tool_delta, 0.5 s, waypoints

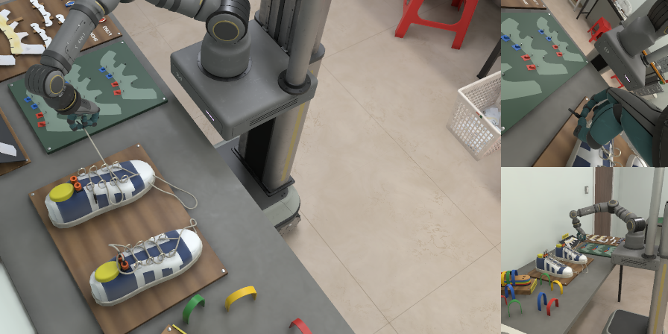R -303 1172 860, -18 97 -18, 80 25 54, 0, tips 15 32 90, 17 45 91, 6 37 54. Base. Camera 2103, 8 83 55, 100 -9 0

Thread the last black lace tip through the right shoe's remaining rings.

R613488451501514500500t501506497i500494496m500501499
